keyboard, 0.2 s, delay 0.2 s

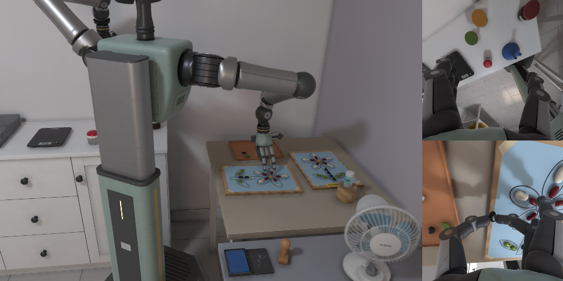R 253 803 1426, 4 100 -9, 27 -9 -96, 7, tips 0 -13 128, 23 82 143, 0 11 131, -23 83 143. L -509 412 1701, 0 100 0, 91 0 -42, 126, tips 0 76 145, 23 -74 147, 0 -74 147, -23 -74 147. Base. Camera 839, 1 44 90, 100 -1 0

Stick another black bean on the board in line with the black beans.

R> a18 f1 s37 i1 e4 x7
